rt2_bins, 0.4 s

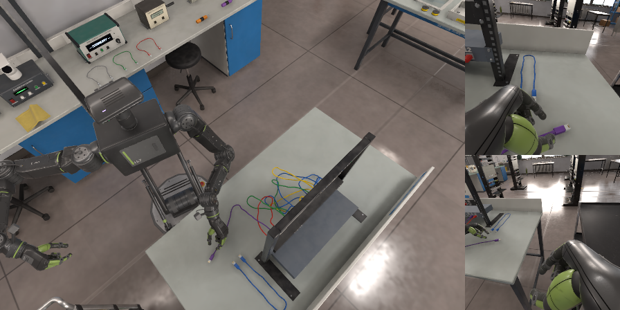R 330 -423 285, -11 63 -77, 98 18 0, 15, tips 15 26 124, 15 67 125, 7 44 74, -10 40 66, -21 39 60. L 525 99 70, 34 -55 -76, -85 -53 0, 14, tips 15 -26 124, 15 -67 126, 7 -44 74, -10 -40 66, -21 -39 60. Base. Camera 807 139 1322, -47 17 -87, 44 90 -6

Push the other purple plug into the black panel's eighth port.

0 128 127 128 127 127 129 216 128 128 128 128 128 128 128 128 128 128 128 128 128 128 128 138 110 114 128 128 135 217 128 128 128 128 128 128 128 128 128 128 128 128 128 128 128 128 128 128
